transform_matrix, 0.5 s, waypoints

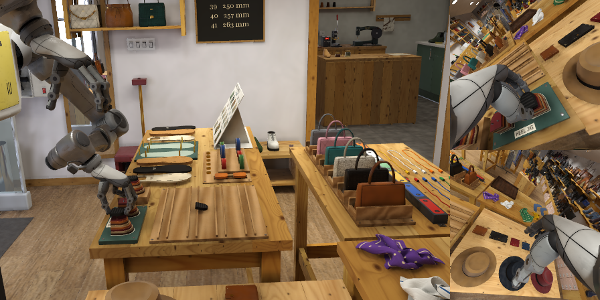R 528 -240 1337, 0 0 -100, 100 0 0, 104, tips 9 -10 133, 25 112 135, 7 113 135, -11 113 131. L 425 82 945, -1 0 -100, -95 -32 1, 37, tips 14 -23 134, 26 -77 135, 7 -76 135, -11 -47 60. Base. Camera 1045 -1108 1521, -22 93 -29, 97 22 -3
right matrix: 0.000 1.000 -0.002 0.528 1.000 0.000 0.001 -0.240 0.001 -0.002 -1.000 1.337; gripper: 0.104; thumb: 0.009 -0.010 0.133; index: 0.025 0.112 0.135; middle: 0.007 0.113 0.135; ring: -0.011 0.113 0.131
left matrix: 0.325 -0.946 -0.006 0.425 -0.946 -0.325 0.000 0.082 -0.002 0.005 -1.000 0.945; gripper: 0.037; thumb: 0.014 -0.023 0.134; index: 0.026 -0.077 0.135; middle: 0.007 -0.076 0.135; ring: -0.011 -0.047 0.060
base: 0.000 0.000 0.000

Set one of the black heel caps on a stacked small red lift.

right matrix: 0.000 1.000 -0.002 0.528 1.000 0.000 0.000 -0.240 0.000 -0.002 -1.000 1.337
left matrix: 0.329 -0.944 -0.005 0.426 -0.944 -0.329 0.001 0.083 -0.002 0.004 -1.000 0.936; gripper: 0.022; thumb: 0.015 -0.033 0.132; index: 0.025 -0.072 0.134; middle: 0.007 -0.072 0.133; ring: -0.011 -0.046 0.061
